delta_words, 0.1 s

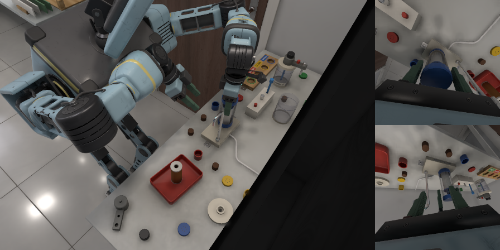R 43 644 618, 65 76 -5, 8 0 100, 56. L 167 688 640, 1 100 0, -31 0 -95, 69. Base. Camera 821, 2 78 62, 100 -2 0

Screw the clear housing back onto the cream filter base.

R right 0 tipaway 0 L left 1 ccw 28 B500500500
